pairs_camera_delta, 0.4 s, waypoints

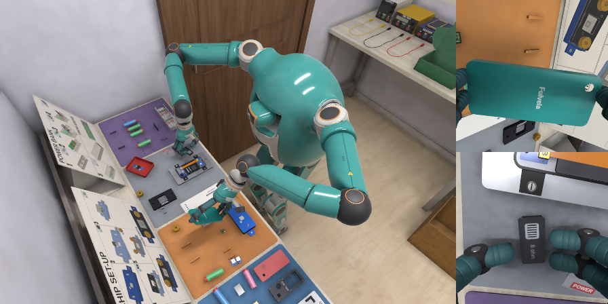R -180 -12 1289, -2 65 76, -68 55 -49, 29, tips 0 -24 130, 12 22 131, -12 22 131. L -66 211 960, -54 72 43, -63 -1 -78, 120, tips 0 70 145, 12 -66 147, -12 -68 147. Base. Camera 1008, 0 -63 -78

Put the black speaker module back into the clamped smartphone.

R: position x=-1 y=+8 z=+10 grip=+1 thumb thumb_x=+0 thumb_y=+0 thumb_z=+0 index index_x=+0 index_y=+0 index_z=+0 middle middle_x=+0 middle_y=+0 middle_z=+0 | L: position x=+0 y=+0 z=+0 grip=-15 thumb thumb_x=+0 thumb_y=-13 thumb_z=+3 index index_x=+0 index_y=+11 index_z=+2 middle middle_x=+0 middle_y=+9 middle_z=+2 | base forward=+0 left=+0 turn_left=+0.0
